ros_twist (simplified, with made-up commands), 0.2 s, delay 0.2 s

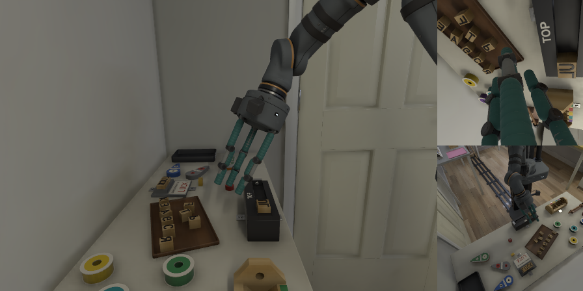R 565 -188 106, 39 29 -87, -71 -51 -49, 40. Base. Camera 459 311 320, 24 -94 -25, -97 -24 -4

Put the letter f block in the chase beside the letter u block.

twist: {linear: {x: 0.047, y: -0.014, z: -0.010}, angular: {x: -0.04, y: 0.05, z: -0.68}}
gripper: {position: 0.040}
cmd_vel: {linear: {x: 0.000, y: 0.000}, angular: {z: 0.00}}
